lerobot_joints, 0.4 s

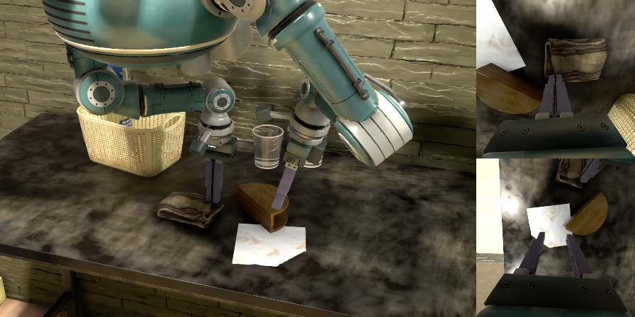R joints 16 42 -55 114 48 -76 120, 212 -106 113, -5 28 -96, 91 41 7, 44. L joints -6 -5 -30 90 -10 -89 54, 211 70 41, 1 6 -100, -41 91 5, 3. Torso joints 682. Camera -572 -690 682, 67 59 -45, 67 -74 1
{"right_j1.pos": 16.2, "right_j2.pos": 41.9, "right_j3.pos": -54.9, "right_j4.pos": 114.2, "right_j5.pos": 48.4, "right_j6.pos": -76.3, "right_j7.pos": 119.8, "right_grip.pos": 55, "left_j1.pos": -5.5, "left_j2.pos": -4.5, "left_j3.pos": -29.5, "left_j4.pos": 90.1, "left_j5.pos": -9.7, "left_j6.pos": -88.9, "left_j7.pos": 53.7, "left_grip.pos": 4, "t1.pos": 682.3}

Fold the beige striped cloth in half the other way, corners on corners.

{"right_j1.pos": 16.2, "right_j2.pos": 41.9, "right_j3.pos": -54.9, "right_j4.pos": 114.2, "right_j5.pos": 48.4, "right_j6.pos": -76.3, "right_j7.pos": 119.8, "right_grip.pos": 55, "left_j1.pos": -4.8, "left_j2.pos": -5.4, "left_j3.pos": -29.9, "left_j4.pos": 88.8, "left_j5.pos": -10.3, "left_j6.pos": -88.8, "left_j7.pos": 54.2, "left_grip.pos": 40, "t1.pos": 682.4}
